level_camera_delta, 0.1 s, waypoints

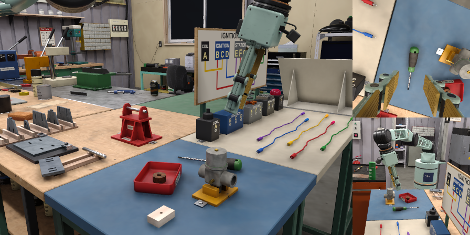R 163 160 774, -26 95 14, -46 0 -89, 56. Camera 359, 0 25 97, 100 1 0

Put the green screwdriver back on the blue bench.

R497501500500500501500
